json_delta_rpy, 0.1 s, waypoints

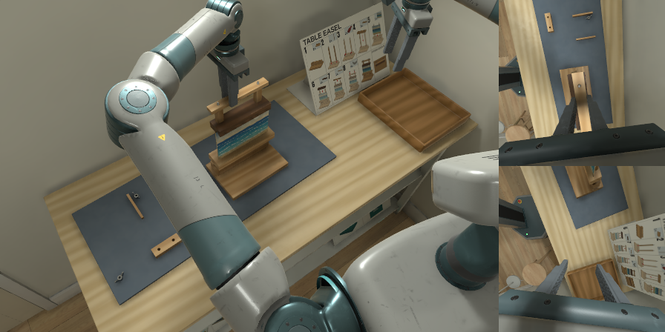R 633 -365 390, -1 0 -100, 97 -25 -1, 69. L 710 108 338, 0 0 -100, 97 25 0, 25. Base. Camera 11 326 1061, 53 -21 -82, -37 -93 -1

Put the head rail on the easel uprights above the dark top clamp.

{"right": {"position": {"x": -0.1, "y": -0.4, "z": -0.1}, "rotation": {"roll": 0.2, "pitch": 0.2, "yaw": 0.0}}, "left": {"position": {"x": 0.7, "y": 0.0, "z": -6.1}, "rotation": {"roll": -0.1, "pitch": 0.0, "yaw": 0.0}, "grip": 0.00}, "base": {"forward": -0.1, "left": -0.4, "turn_left": 0.0}}
